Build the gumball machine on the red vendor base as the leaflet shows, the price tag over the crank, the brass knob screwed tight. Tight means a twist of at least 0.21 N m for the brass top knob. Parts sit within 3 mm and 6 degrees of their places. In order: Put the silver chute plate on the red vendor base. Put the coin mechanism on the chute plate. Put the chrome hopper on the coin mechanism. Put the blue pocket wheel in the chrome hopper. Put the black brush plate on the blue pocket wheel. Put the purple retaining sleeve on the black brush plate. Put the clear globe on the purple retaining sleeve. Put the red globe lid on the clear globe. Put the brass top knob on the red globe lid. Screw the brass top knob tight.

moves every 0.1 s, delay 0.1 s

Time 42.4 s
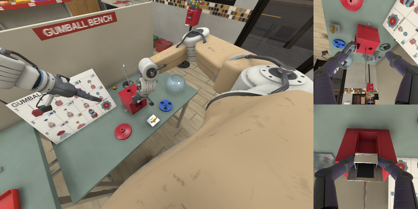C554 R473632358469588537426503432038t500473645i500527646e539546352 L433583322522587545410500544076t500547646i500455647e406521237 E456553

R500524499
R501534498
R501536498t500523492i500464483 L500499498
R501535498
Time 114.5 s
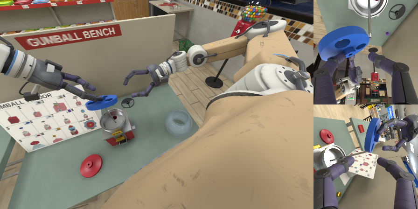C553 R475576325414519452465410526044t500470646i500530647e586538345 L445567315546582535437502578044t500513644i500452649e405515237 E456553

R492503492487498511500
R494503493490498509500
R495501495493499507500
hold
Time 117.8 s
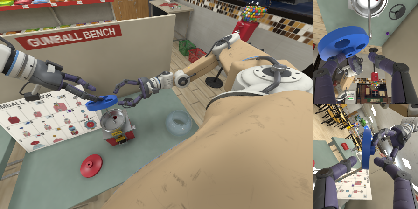C553 R464577316418488444482413545033t500475646i500524646e568550351 L445567315546582534437503578044t500513644i500452649e405515237 E456553

R489498494
hold
R497500499
R498500500
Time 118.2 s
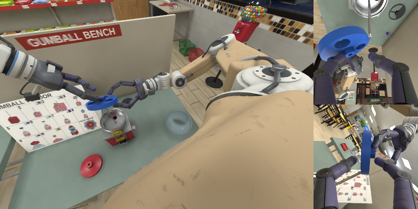C553 R461577314418488444482413545034t500474646i500525647e566551352 L446567315546582534437503578044t500513644i500452649e406515237 E456553

Rt500504500i500495500
hold
Rt500504500i500495500
Rt500504500i500495500
Rt500504500i500495500
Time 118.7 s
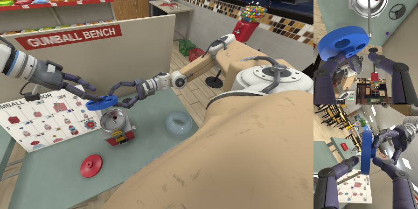C553 R461577314418489445482413545026t500478646i500521647e566551352 L446567315546582534437503578044t500513644i500452649e406515237 E456553

Rt500504500i500495500
Rt500504500i500495500
Rt500504500i500495500
Rt500504500i500495500
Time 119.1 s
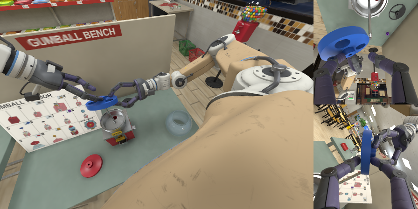C553 R461577314418489445482413545016t500483646i500515647e566551352 L446567315546582534437503578044t500513644i500452649e406515237 E456553

Rt500501500i500498499
Rt500508497i500486494
Rt500516492i500475486
Rt500522489i500468481
Ri500469482
hold
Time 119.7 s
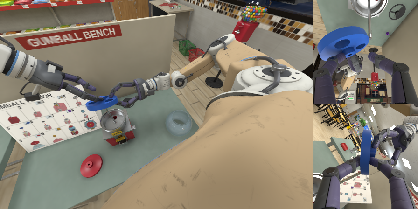C553 R461577314418489445482413545010t500486645i500513646e565551352 L446567315546582535437503578044t500513644i500452649e406515237 E456553

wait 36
L495503501
L498499497t500504501i500534496
L501496494t500514502i500522498
L502494493502499502500t500521502i500509498
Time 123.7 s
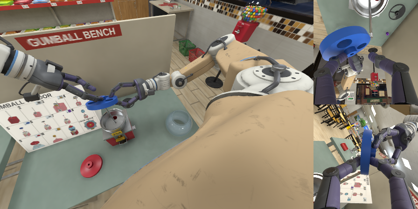C553 R461577313418488444482413545010t500486645i500513646e566551352 L446567314545582535437502578040t500514644i500457649e405515235 E456553

L504492491t500519501i500504497
L506491489i500500498
L509490487i500498499
L507490488
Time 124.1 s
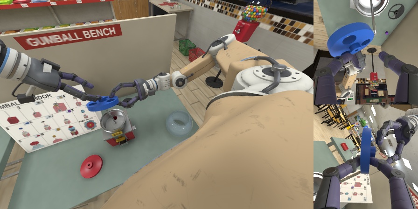C554 R461577313418489444481413545010t500486645i500512646e567551351 L449564311544582537436500577053t500535646i500465647e403514232 E456553

R501496498503501502500 L498489493500502500500
R501495499507503505500 L487488498499503500500
R502494499509503507500 L481489502
R502494498509503508500 L480493504499502501500
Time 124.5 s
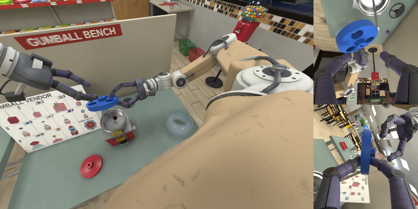C554 R462576313417488445485410541010t500486645i500512646e568550351 L448559308544582535438500578055t500536646i500464646e403511230 E456553

R501494498510502507500e498496501 L483498507
R500494499511501505500 L485501509
R497494501511498503500 L491501505
R495495503511496501500
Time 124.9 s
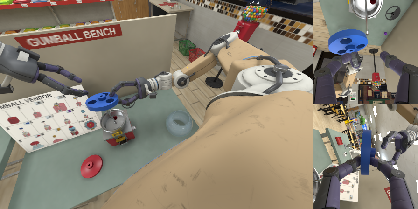C554 R462575313417488446495404528010t500486645i500512646e568549351 L440559312545583534439501579055t500536646i500464646e407508232 E456553

R494495503511495500500 L500499498
R494495503512495499500
R494495504512495499500
R494496504511495499500t500521489i500470484
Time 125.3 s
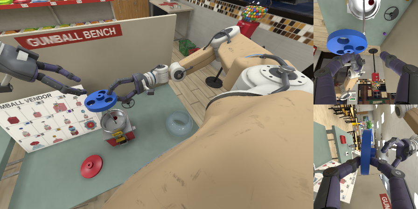C554 R460573315420497439495401511010t500486645i500512646e566544352 L439559313544583534439500579055t500536646i500464646e408508233 E456553

R492497505510495499500
R490497508508495499500
R489498510504496500500
R488499512501496500500t500519490i500468482
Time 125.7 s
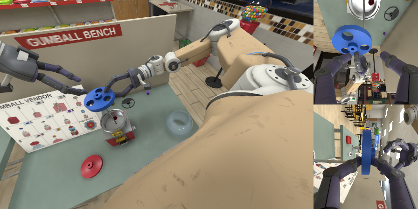C554 R457573318425507434493400496010t500487645i500513646e562540353 L439559313544583534439500579055t500536646i500464646e408508233 E456553

R488500512500497500500
R488500511500497500500
R493500506
R498499501
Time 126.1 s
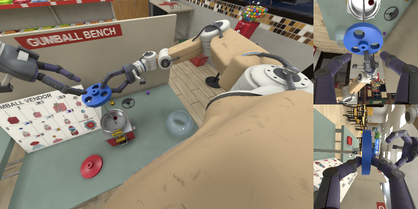C554 R451573324429508430494400495010t500487644i500513646e554541354 L439559313544583534439500579055t500536646i500464646e408508233 E456553

hold
hold
hold
hold
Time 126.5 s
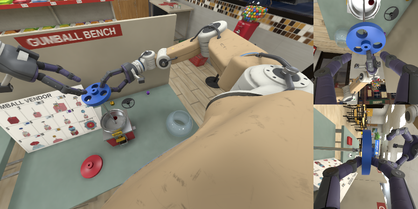C554 R451574324429508430494400495010t500487644i500513646e553542354 L439559313544583534439500579055t500536646i500464646e408508233 E456553

R500498497 L501500497
R501498496 L501500496
R502498497
hold
hold
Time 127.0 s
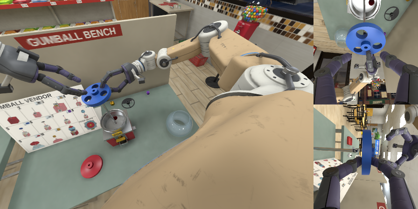C554 R451573324429508430494400495010t500487644i500513646e554542354 L439559312544583534439500579055t500536646i500464646e407508232 E456553

R500498498 L501501498500500499500t500499500i500501500
L503508500502500497500t500495500i500505500
L504515502505500496500
L505516502504500496500t500495500i500505500
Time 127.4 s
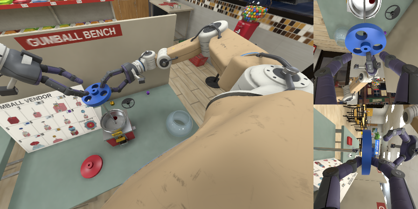C554 R451573324429508430494400495010t500487644i500513646e554542354 L440561313546581535439500579051t500534646i500466646e406510232 E456553

L506513502t500498500i500501500
L508510503501500499500t500495499i500507499
L508509503t500498500i500502500
L505505501t500495499i500507499
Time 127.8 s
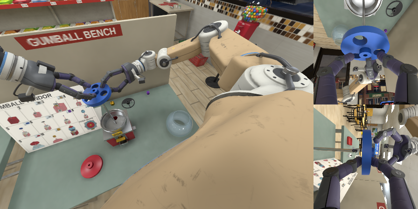C554 R451573324429508430494400495010t500487644i500513646e554542354 L443567315549579538439500579041t500529646i500471646e403517233 E456553

L501501499t500501500i500499500
hold
Lt500496501i500503501
Lt500496501
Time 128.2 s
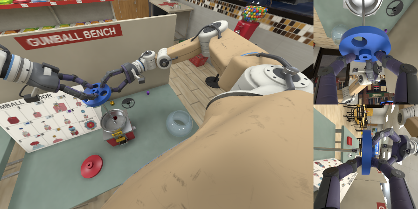C554 R451573324429508430494400495010t500487644i500513646e554542354 L444568316549579538439500579040t500529646i500472646e403518233 E456553

Lt500495500
Lt500494500i500505500
Lt500494500i500505500
Lt500494500i500505500
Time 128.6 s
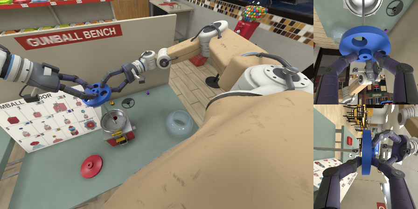C554 R451573324429508430494400495010t500487644i500513646e554542354 L444568316549579538439500579027t500521646i500478647e403518233 E456553

Lt500494500i500505500
Lt500499500i500501500
Lt500495498i500509497
Lt500490496i500516494
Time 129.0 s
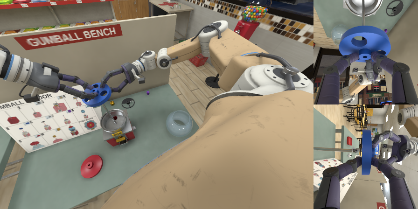C554 R451573324429508430494400495010t500487644i500513646e554542354 L444568316549579538439500579022t500518647i500480647e403518233 E456553

Lt500486494i500521491
Rt500518491i500467481 Li500519492
Lt500486494i500520492
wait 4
L500498497
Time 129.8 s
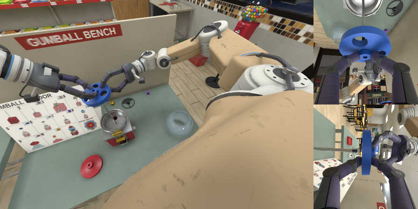C554 R451573324429508430494400495010t500487644i500513646e554542354 L444568316549579538439500579018t500517646i500482646e403518233 E456553

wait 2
Rt500514494i500474487
Rt500505498i500491496
Rt500499500i500501500
Rt500497500i500503500
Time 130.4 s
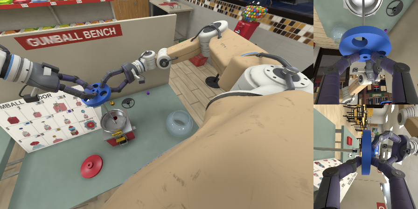C554 R451573324429508430494400495011t500486645i500514647e554542354 L444568316549579538439500579018t500517646i500482646e403518233 E456553

Rt500495500i500504500
Rt500483500i500516499
Rt500485501
Rt500490501i500511500
